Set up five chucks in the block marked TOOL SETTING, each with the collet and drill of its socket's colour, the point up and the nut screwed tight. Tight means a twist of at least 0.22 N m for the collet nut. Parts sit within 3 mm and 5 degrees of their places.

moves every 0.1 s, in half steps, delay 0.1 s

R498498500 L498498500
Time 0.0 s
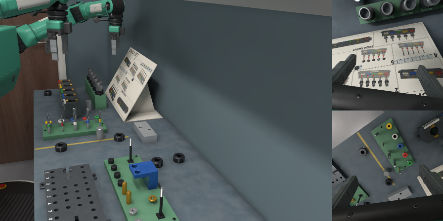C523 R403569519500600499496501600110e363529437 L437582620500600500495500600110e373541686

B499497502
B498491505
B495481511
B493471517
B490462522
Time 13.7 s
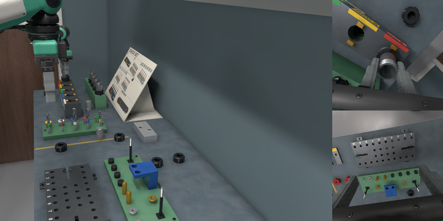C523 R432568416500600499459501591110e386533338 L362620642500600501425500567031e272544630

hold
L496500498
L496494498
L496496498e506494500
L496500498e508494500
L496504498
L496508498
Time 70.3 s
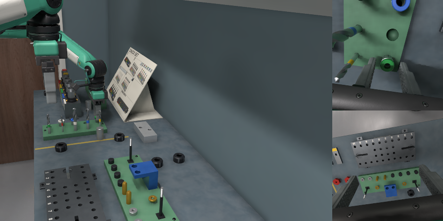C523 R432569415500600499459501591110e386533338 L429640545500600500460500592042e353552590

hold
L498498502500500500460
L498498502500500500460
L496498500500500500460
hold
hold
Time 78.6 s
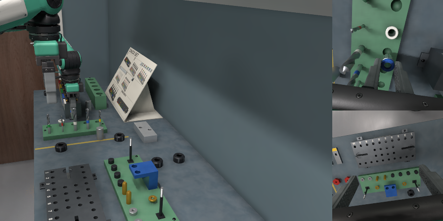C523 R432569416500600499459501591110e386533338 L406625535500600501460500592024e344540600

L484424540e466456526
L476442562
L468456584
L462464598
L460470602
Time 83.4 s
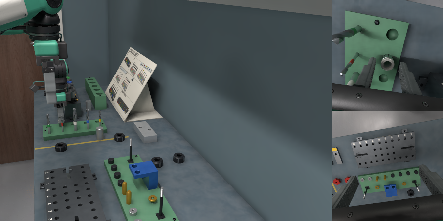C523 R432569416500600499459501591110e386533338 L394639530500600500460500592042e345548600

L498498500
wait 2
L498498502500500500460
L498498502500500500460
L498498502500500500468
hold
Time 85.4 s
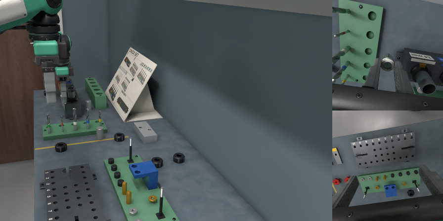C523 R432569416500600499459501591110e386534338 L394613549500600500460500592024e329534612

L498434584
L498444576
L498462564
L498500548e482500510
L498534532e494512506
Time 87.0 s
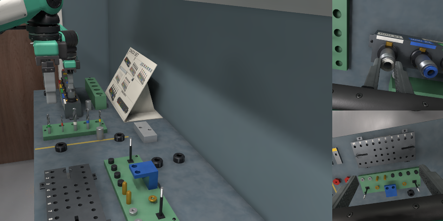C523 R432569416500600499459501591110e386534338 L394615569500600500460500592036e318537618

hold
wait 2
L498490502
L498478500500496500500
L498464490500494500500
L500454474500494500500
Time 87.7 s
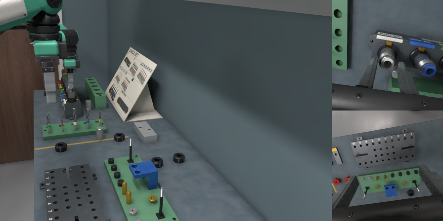C523 R432569416500600499459501591110e386533338 L394613569500600500459500591036e318536618

L502464450500494500500
L504488424500492500500e548488470
L508510404500494500500e562492460
L510518396500494498500
L508520392500494500500
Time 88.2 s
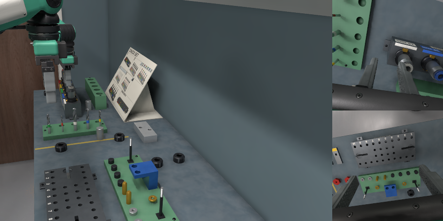C523 R432569416500600499459501591110e386534338 L396609551500600501453500588036e331532610

L508520394500494500500
L508522396498494500500
L506524398498494498500
L506536414500492498500e558518440
L504554436500492500500e548526448
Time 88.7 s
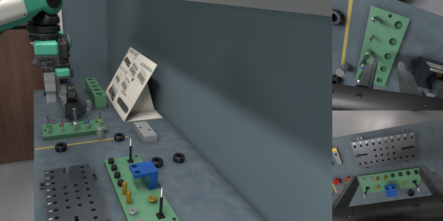C523 R432569415500600499459501591110e386534338 L399614526500600501448500586036e346535598

L502566464498494500500
L498566488498494498500
L496554500500496498500
L496538502
L498520500
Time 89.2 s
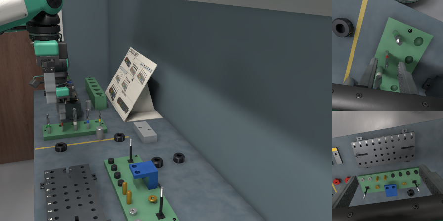C523 R432569416500600499459501591110e386533338 L400630516500600501443500582036e353543590

hold
hold
hold
hold
L498498502500500500464
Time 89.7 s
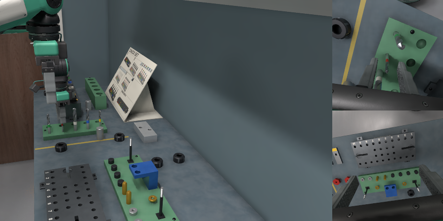C523 R432569415500600499459501591110e386533338 L400633516500600501443500582036e354545590

hold
hold
hold
hold
hold
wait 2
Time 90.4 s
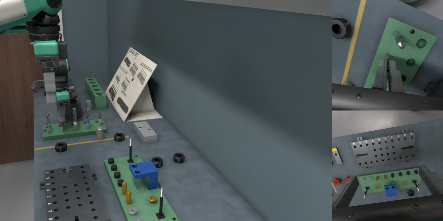C523 R432569415500600499459501591110e386533338 L400633516500600501443500583005e354545590

L496482500
L496462502
L496434504
L494416510
L488416528
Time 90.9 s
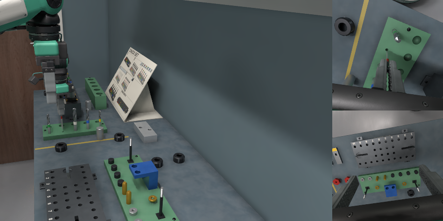C523 R432569416500600499459501591110e386533338 L400620517501600501443500582005e351538591

L482432552e460460540
L476452580e444470556
L470466600e430484568
L466472608e420492572
L466470610e416490566
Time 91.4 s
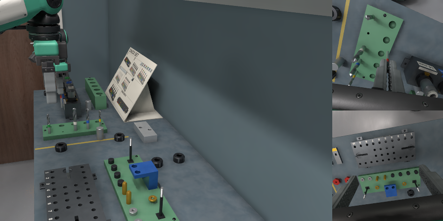C523 R432569416500600499459501591110e386533338 L395609535500600500443500582005e339531603

L466470608e416490558
L466472608e416496552
L468470608e414494546
L466470610
L466470608
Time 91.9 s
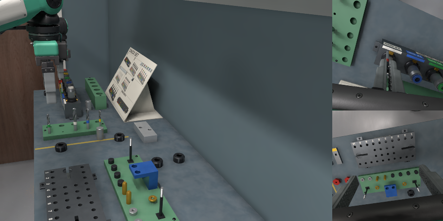C523 R432569415500600499459501591110e386534338 L386601564500600500443500582005e315529618

L466472610
L466470610e420504526
L466470608e424502520
L468470608e430506516
L468472608e438510512
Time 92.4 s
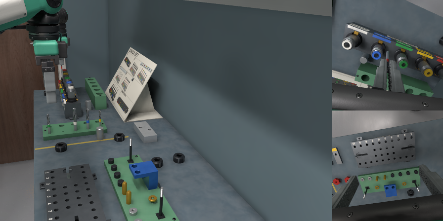C523 R432569416500600499459501591110e386533338 L376594592500600500443500582005e292530626

L468470608e444506508
L466472606e448506506
L466470606e454506504
L468470606e464504502
L468472604
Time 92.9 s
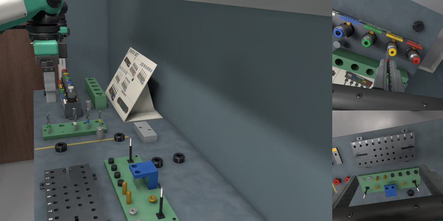C523 R432569416500600499459501591110e386533338 L368586621500600500443500582005e276533628

L470478598
L476502576
L482528556
L490550530
L496560510
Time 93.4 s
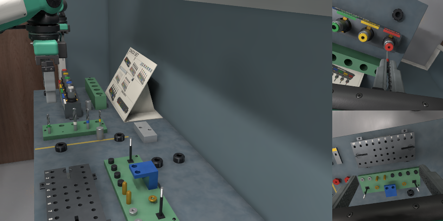C523 R432568416500600499459501591110e386534338 L361589642500600500443500582005e269536629

L498552500
L500532498
hold
L498502498
hold
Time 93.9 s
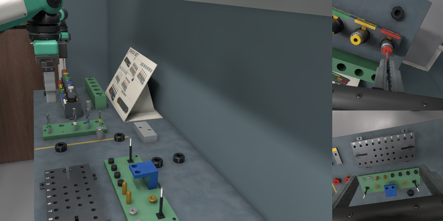C523 R432569416500600499459501591110e386534338 L361597643500600501443499582005e269539629

hold
hold
hold
L500498496
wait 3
L498500498
L500504500
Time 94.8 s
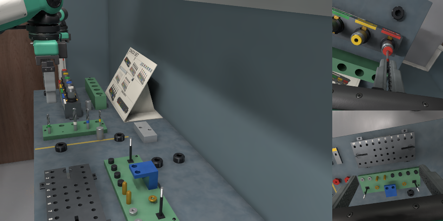C523 R432569416500600499459501591110e386534338 L361597642500600501443499582005e269539629

L500506500
L500508500e508496500
L498508498e506494500
L498508498
L496510498
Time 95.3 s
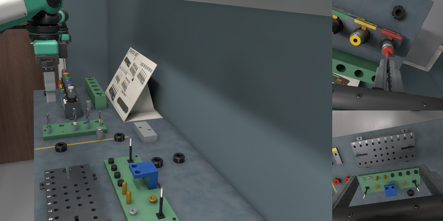C523 R432568416500600499459501591110e386533338 L362599642500600501443499582005e269538629

L498510498
L498508500
L498508500
L498508498
L498508498
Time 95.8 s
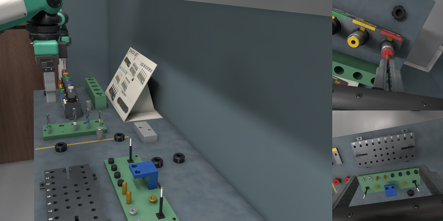C523 R432569416500600499459501591110e386533338 L361602642500600501443499582005e269539629

L498508498
L498508500
L498508500
L498510498
L500510498
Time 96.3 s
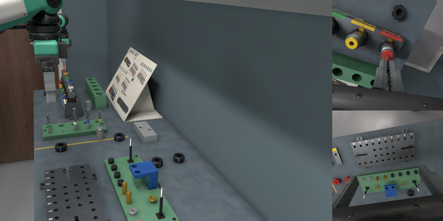C523 R432569416500600499459501591110e386533338 L361605642500600501443499582005e270540629

L500508498
L498504500
L498502500
hold
L498500498
hold
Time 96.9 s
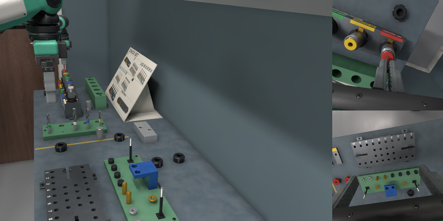C523 R432569416500600499459501591110e386533338 L362607642500600501443499582005e270540629

L498500498500500500531
hold
hold
hold
L498496500
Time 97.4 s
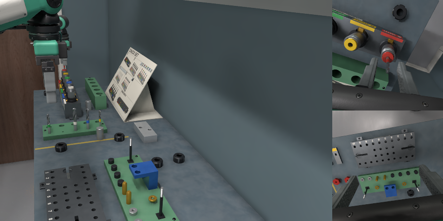C523 R432569416500600499459501591110e386533338 L362607642500600501443499582036e270540629

hold
L498488500
L498474498
L500456496
L502436490500502500500
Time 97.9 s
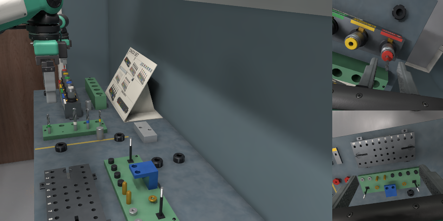C523 R432569416500600499459501591110e386533338 L362604642500600501443499582036e269539629

L512438474500504500500
L528460452500504500500e532480498
L542488430500504500500e546478496
L552506414500504500500
L558514404500504500500
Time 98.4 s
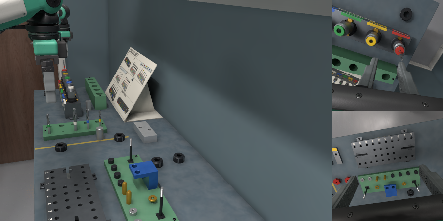C523 R432569416500600499459501591110e386533338 L368594633500600501446499584036e274535629

L558516404
L558518402500504500500
L556518404498504500500e580492484
L558518404498504500500e582492480
L558518404500504498500e588494474
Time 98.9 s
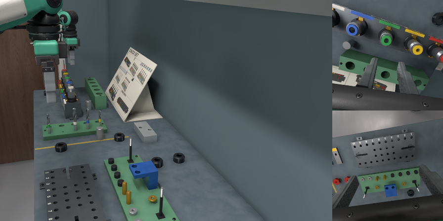C523 R432569416500600499459501591110e386534338 L384598608500600501448499586036e293533626

L558518402500504498500e588498470
L558516404500504500500e586498466
L558516404498504500500e590502460
L558518406
L556518406500504498500
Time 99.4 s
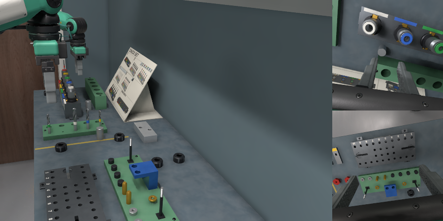C523 R432569416500600499459501591110e386533338 L403604580499600501452499588036e321532616

L556518404500504498500
L556516406500504498500
L556518406500504500500e584510432
L558518406500504500500e578508428
L558518406498504498500
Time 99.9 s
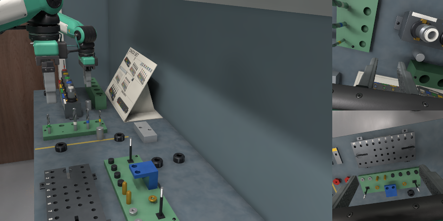C523 R432569416500600499459501591110e386533338 L417609558499600501454499589036e339534604

L556520406498504498500
L552522414500504498500
L542534428500504498500
L530556450500504498500
L514570474
